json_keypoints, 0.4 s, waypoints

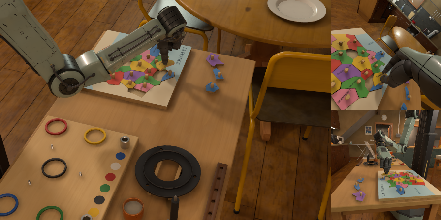R 410 445 81, 0 3 -100, -19 98 3, 0, tips 19 42 148, 22 67 150, 8 54 76, -14 51 67. Base. Camera 715 -782 1019, -17 71 -68, 96 27 4
{"arm": {"points": [409.5, 441.1, 200.5, 411.5, 435.1, 80.2, 407.6, 454.7, 80.8], "thumb": [19.5, 42.0, 148.1], "index": [21.7, 67.4, 149.9], "middle": [8.0, 54.2, 76.0], "ring": [-13.7, 51.4, 67.2]}, "base": [0.0, 0.0, 0.000]}

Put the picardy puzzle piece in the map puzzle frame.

{"arm": {"points": [399.7, 432.1, 179.6, 402.3, 425.4, 59.4, 392.1, 442.7, 59.9], "thumb": [20.5, 51.3, 145.4], "index": [22.7, 59.3, 147.0], "middle": [7.9, 53.3, 76.4], "ring": [-13.7, 50.6, 67.7]}}
